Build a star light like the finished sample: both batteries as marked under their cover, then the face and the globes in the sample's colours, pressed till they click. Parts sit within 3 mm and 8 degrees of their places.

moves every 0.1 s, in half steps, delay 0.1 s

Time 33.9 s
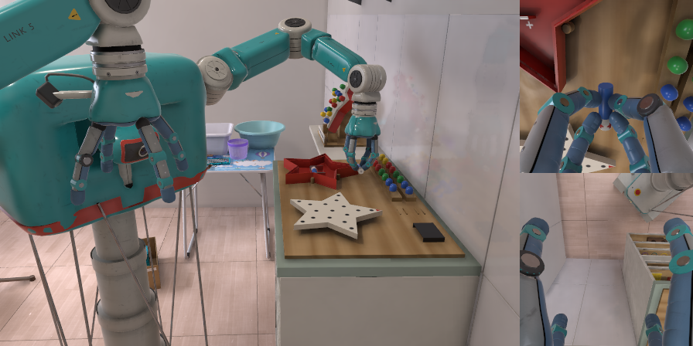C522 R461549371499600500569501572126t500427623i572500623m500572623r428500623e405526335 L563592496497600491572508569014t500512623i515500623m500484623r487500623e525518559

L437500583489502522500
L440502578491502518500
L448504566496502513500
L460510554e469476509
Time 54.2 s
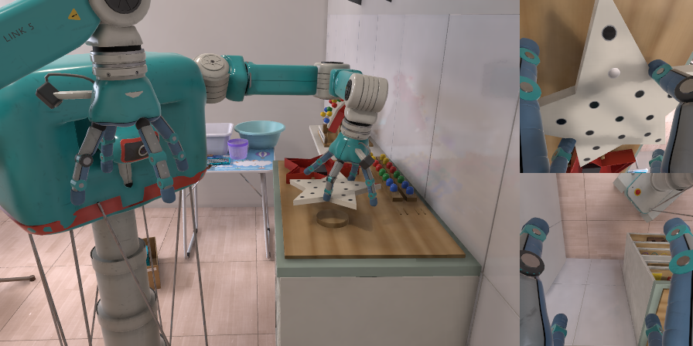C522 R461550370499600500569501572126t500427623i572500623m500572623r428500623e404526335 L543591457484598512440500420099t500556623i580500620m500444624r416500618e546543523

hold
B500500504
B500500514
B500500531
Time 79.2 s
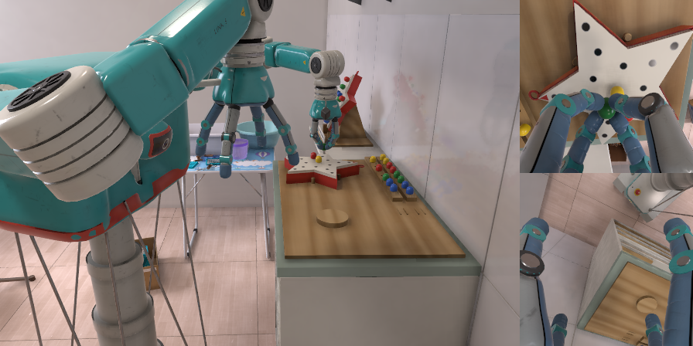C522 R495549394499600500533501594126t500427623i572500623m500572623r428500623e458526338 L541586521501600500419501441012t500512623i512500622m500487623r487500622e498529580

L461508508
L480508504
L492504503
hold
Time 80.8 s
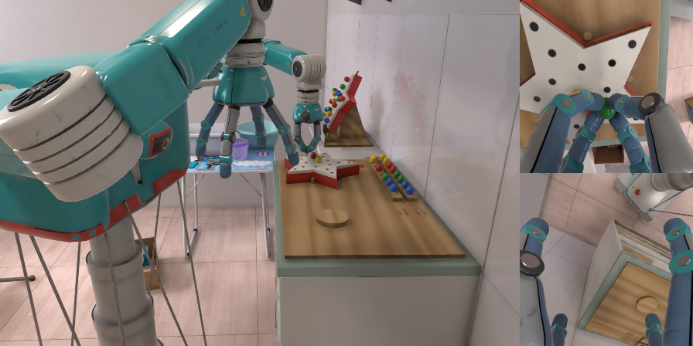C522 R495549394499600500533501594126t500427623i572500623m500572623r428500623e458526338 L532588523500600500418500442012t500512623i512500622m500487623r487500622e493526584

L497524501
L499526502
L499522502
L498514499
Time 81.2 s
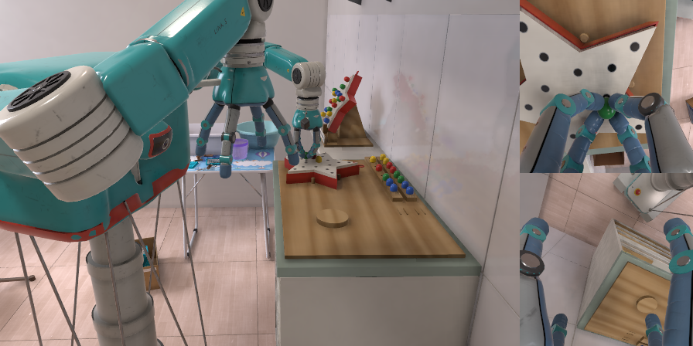C522 R495549394499600500533501594126t500427623i572500623m500572623r428500623e458526338 L532593523500600500418500442012t500512623i512500622m500487623r487500622e493528584

L498506499
hold
L499500502
hold
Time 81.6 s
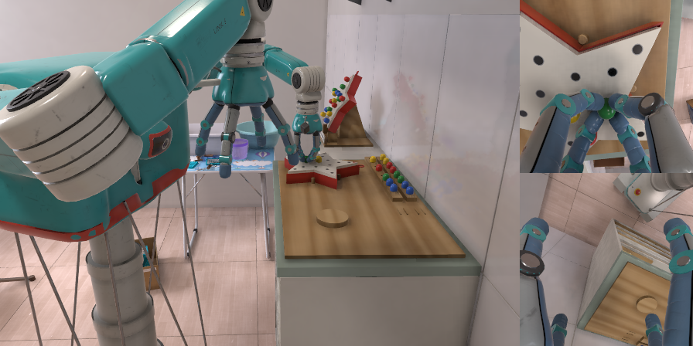C522 R495549394499600500533501594126t500427623i572500623m500572623r428500623e458526338 L532595523500600500418500442012t500512623i512500622m500487623r487500622e493529584

Lt500490494i487500493m500515491r513500493
L499498502t500497498i495500498m500505497r505500498
L500496500t500501500i501500500m500499500r499500500
Lt500502500i502500500m500498500r498500500
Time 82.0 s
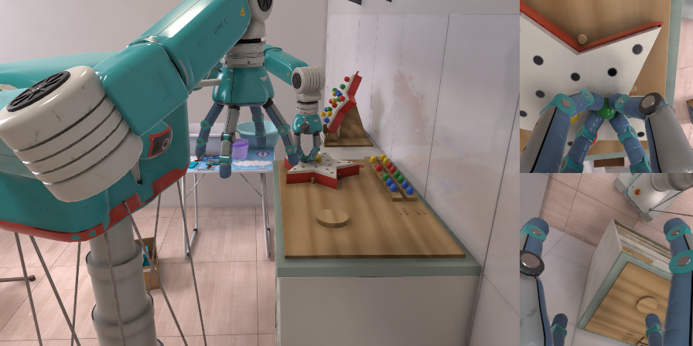C522 R495549394499600500533501594126t500427623i572500623m500572623r428500623e458526338 L532595523500600500418500442012t500513623i513500622m500487623r487500622e493529584

L500496500t500503500i503500500m500497500r497500500
L499488502t500503500i503500500m500497500r497500500
L501478498
L517470488t500502500i502500500m500498500
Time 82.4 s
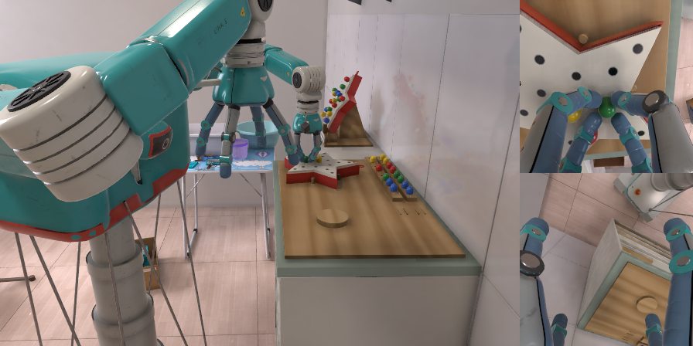C522 R495549394499600500533501594126t500427623i572500623m500572623r428500623e458526338 L532595523500600500418500442019t500516623i516500623m500484623r484500622e493529584

L537468478500498500500i502500500m500498500r499500500e529502476
L564476464500494500500t500501500r499500500e550512457
L580488454500492500500t500501500
L586494451500490500500i501500500
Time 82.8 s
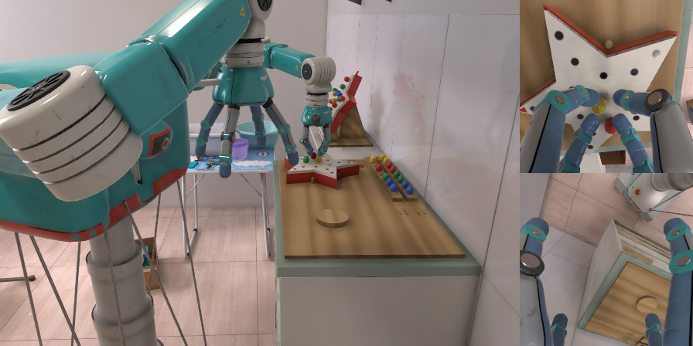C522 R495549394499600500533501594126t500427623i572500623m500572623r428500623e458526338 L538589520500600500419500441023t500518623i518500623m500482623r482500623e499530579

L588496452501488498500
L587498449501488498500
L587498449501488498500
L589500450501490498500
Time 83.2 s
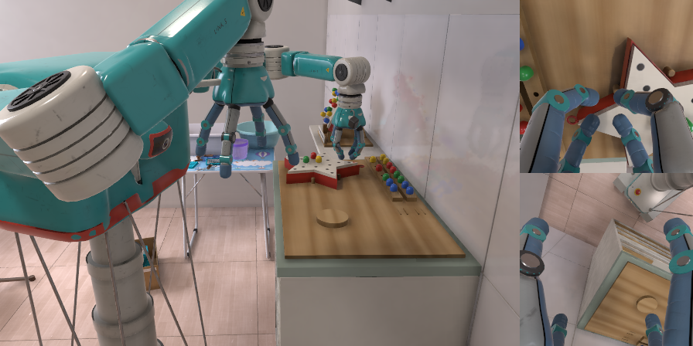C522 R495549394499600500533501594126t500427623i572500623m500572623r428500623e458526338 L559589507500600500425500434024t500519623i519500623m500481623r482500623e512536563

L586506451499494497500
L577518457498496499500
L564532464
L537542478501500498500
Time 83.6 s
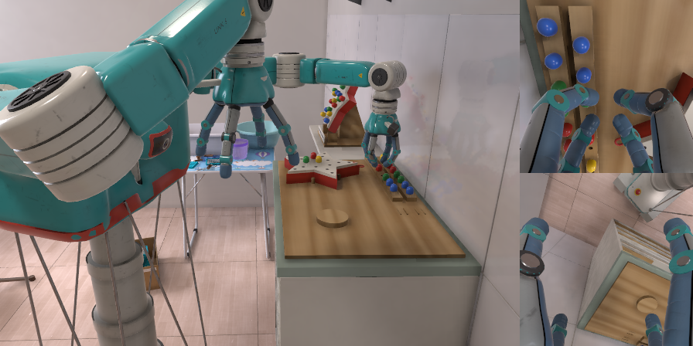C522 R495549394499600500533501594126t500427623i572500623m500572623r428500623e458526338 L577591497499600500428499430024t500519623i519500623m500481623r482500623e521539543

L512544493
L501534503
L499520502
hold
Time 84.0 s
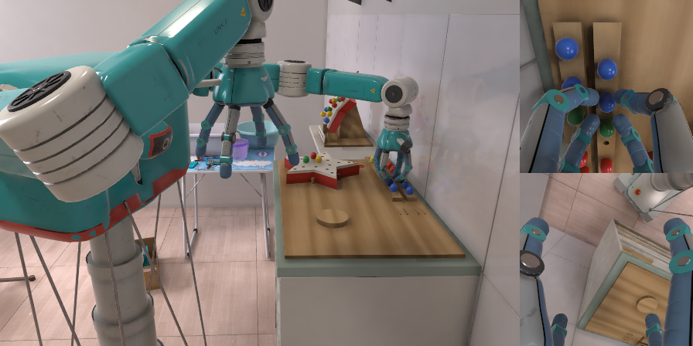C522 R495549394499600500533501594126t500427623i572500623m500572623r428500623e458526338 L582599494500600500428500430024t500519623i519500623m500481623r482500623e523543535

hold
L499498502
hold
Lt500497500i497500500m500504500r503500500
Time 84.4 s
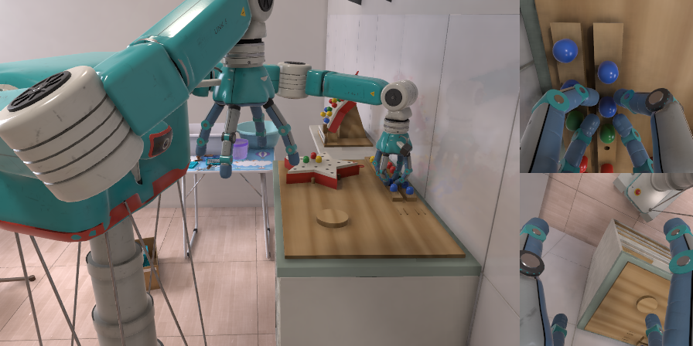C522 R495549394499600500533501594126t500427623i572500623m500572623r428500623e458526338 L583601494500600500428500430024t500519623i519500623m500481623r482500623e523544535

L497498501t500492500i492500500m500508500r507500500
L497500501t500497499i495500498m500506498r505500498
L497500501t500498500i498500500m500502500r502500500
Lt500498499i498500499m500503499r502500499
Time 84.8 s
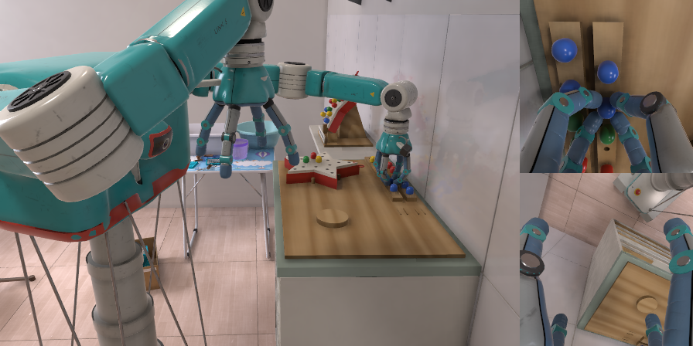C522 R495549394499600500533501594126t500427623i572500623m500572623r428500623e458526338 L583601494500600500428500430015t500514623i514500623m500486623r486500623e522544535

Lt500492497i491500496m500510496r509500496
L497496501t500488494i483500492m500517491r516500492
L497488501t500487493i482500490m500519489r518500490
L497476501
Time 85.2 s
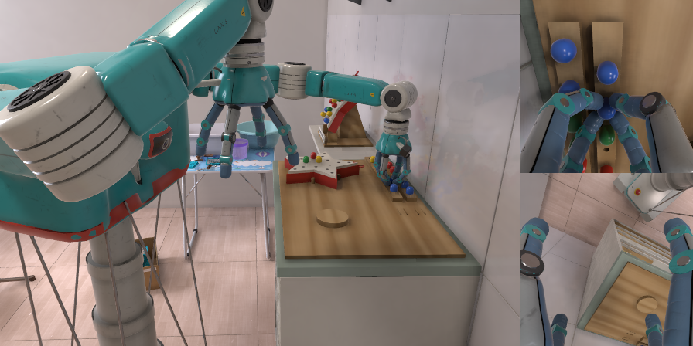C522 R495549394499600500533501594126t500427623i572500623m500572623r428500623e458526338 L582602494500600500428500430012t500513622i513500622m500487623r487500622e522544536

L496454503
L488438510
L468436529500502500500
L447444550500506500500
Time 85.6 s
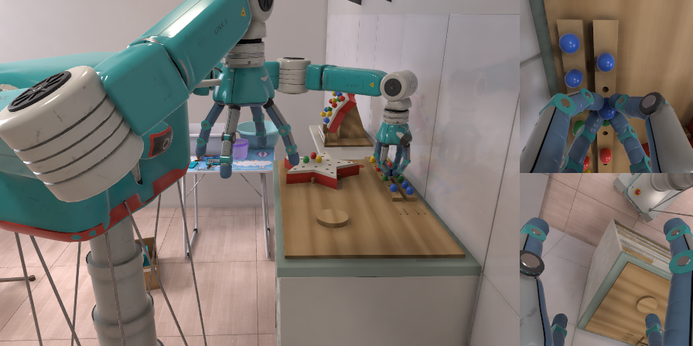C522 R495549394499600500533501594126t500427623i572500623m500572623r428500623e458526338 L582594495500600500428500430012t500513622i513500622m500487622r487500622e522540538

L433464565500526500500
L428480570499546502500
L426492570499558502500
L426496570500562500500
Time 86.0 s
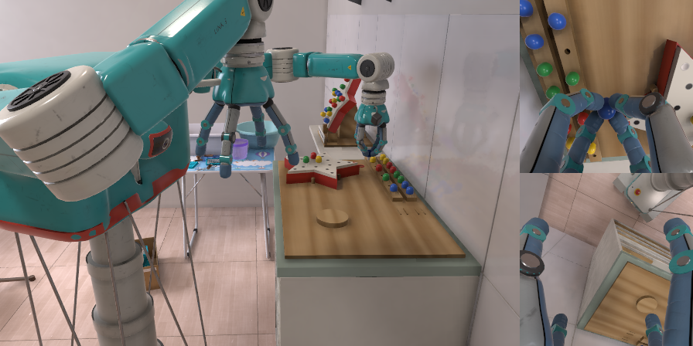C522 R495549394499600500533501594126t500427623i572500623m500572623r428500623e458526338 L569586507501600500417501444012t500513622i513500622m500487622r487500622e515535557

L426498569500558500500
L434500561501550503500
L447504550501534503500
L459506538499516502500
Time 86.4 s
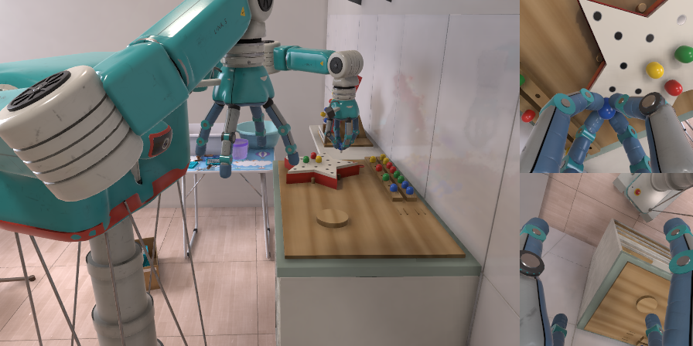C522 R495549394499600500533501594126t500427623i572500623m500572623r428500623e458526338 L556586520501600500402501479012t500513622i513500622m500487622r487500622e503532575

L474508525500506500500
L487506514
L493504505
hold
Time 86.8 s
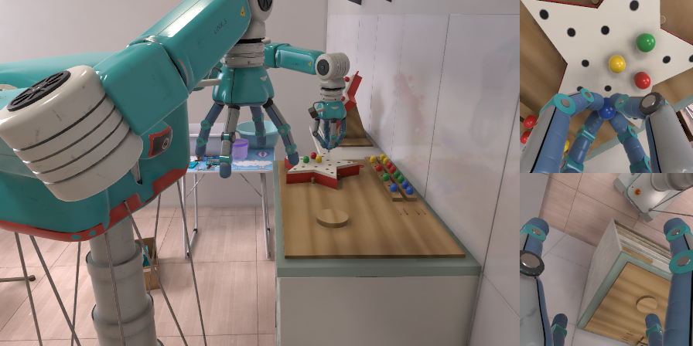C522 R495549394499600500533501594126t500427623i572500623m500572623r428500623e458526338 L548588528501600500400501491012t500513622i513500622m500487622r487500622e497530580

hold
hold
L498508499
L498520499
L498526499
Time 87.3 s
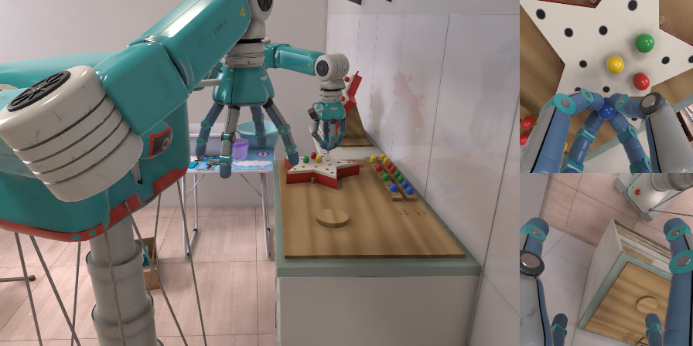C522 R495549394499600500533501594126t500427623i572500623m500572623r428500623e458526338 L548589528500600500400500491012t500513622i513500622m500487622r487500622e497530580

L499526502
L499520502
L497514501
L497506501
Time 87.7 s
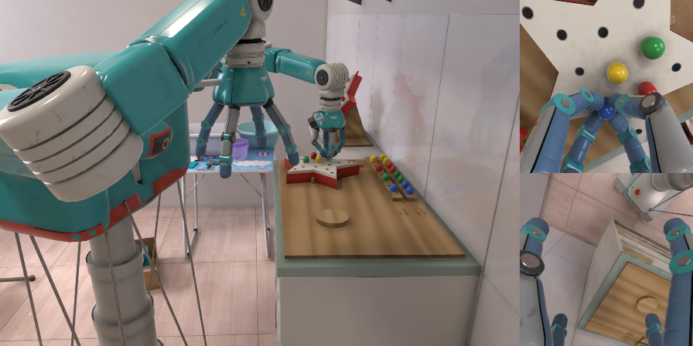C522 R495549394499600500533501594126t500427623i572500623m500572623r428500623e458526338 L548595528500600500400500491012t500513622i513500622m500487622r487500622e498532580

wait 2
Lt500494497i491500496m500510495r508500496
L500496500t500501500i499500500m500501500r501500500
Lt500502500i501500500m500499500r499500500
L497496501t500502500i503500500m500497500r498500500
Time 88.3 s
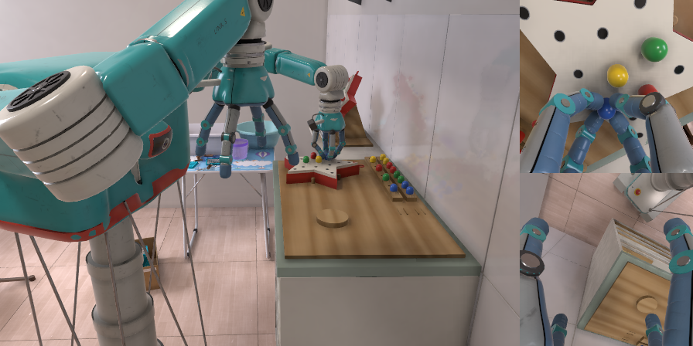C522 R495549394499600500533501594126t500427623i572500623m500572623r428500623e458526338 L548595528500600500400500491013t500514623i513500623m500487623r486500622e498533580

L497486501t500502499i503500499m500497499r497500499
L503476499500498500500t500502500
L524470496500490500500t500502500i502500500m500497500r498500500
L549470491500480500500t500502501i502500501r498500501
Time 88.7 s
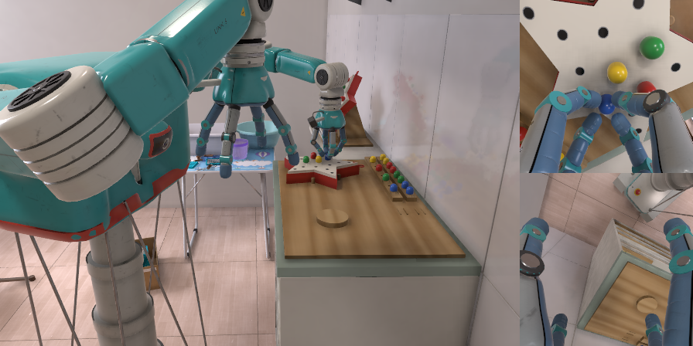C522 R495549394499600500533501594126t500427623i572500623m500572623r428500623e458526338 L548593528500600500400500491019t500516622i516500622m500484622r484500622e498532580

L569478487500454500500i502500501e540504459
L579488485500430500500r498500501
L583494485500420500500t500501500
L586502484500426500500
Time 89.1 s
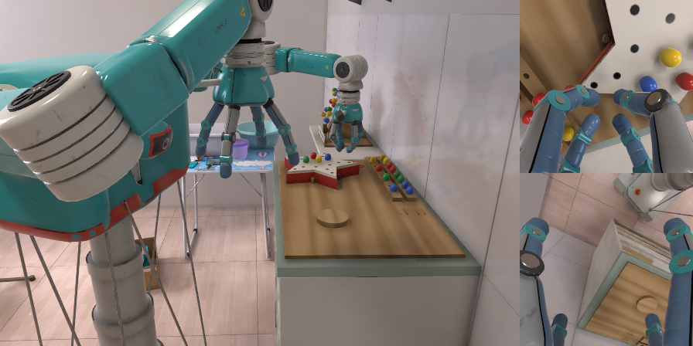C522 R495549394499600500533501594126t500427623i572500623m500572623r428500623e458526338 L562589525500600500409500459023t500518623i518500623m500482623r482500623e506533572

L586514484501454498500i501500500
L579528485
L551542491
L521548497
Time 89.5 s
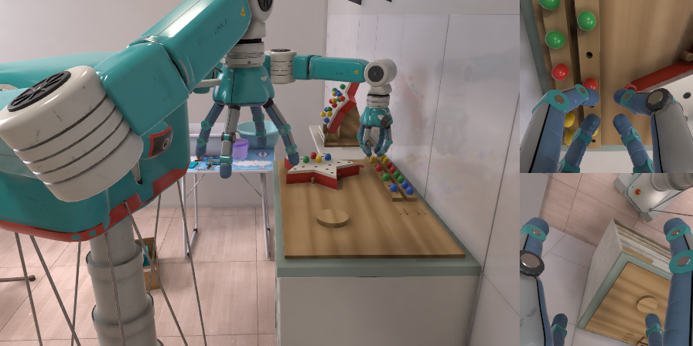C522 R495549394499600500533501594126t500427623i572500623m500572623r428500623e458526338 L578591522499600500429499430024t500519623i519500623m500482623r481500623e516538556

L504538502
L499522502
L497508501
L497502501
